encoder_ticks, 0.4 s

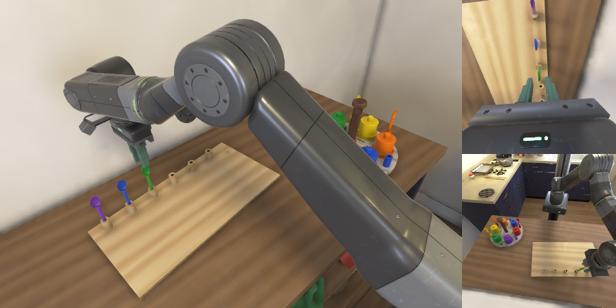R joints -25 62 37 0 81 101, 727 237 149, 0 0 -100, 97 25 0, 24. Torso joints 503. Base. Camera 99 313 631, 68 -36 -64, -52 -85 -7
1766,2751,2473,2050,2968,3192,24,503,0,0,2048

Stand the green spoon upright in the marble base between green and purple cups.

1768,2763,2483,2050,2946,3190,24,503,0,0,2048
